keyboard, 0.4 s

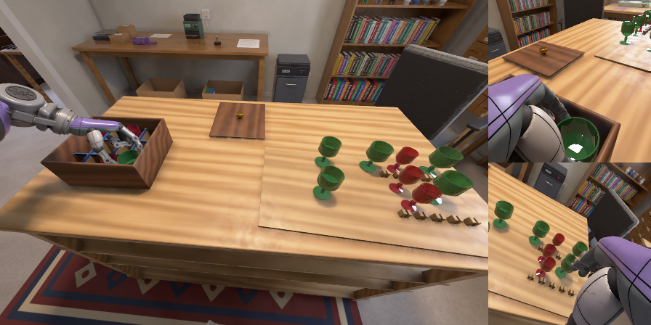R 404 167 39, 0 100 0, 34 0 94, 96, tips 15 -12 123, 21 106 124, 4 106 125, -13 107 122. L -330 361 349, 39 86 -34, -68 2 -73, 37, tips 14 -11 124, 15 -83 126, 7 -45 63, -10 -43 56. Base. Head 20 48. Camera 457, 0 74 67, 100 0 0

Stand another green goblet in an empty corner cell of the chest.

L> a2 r13 w3
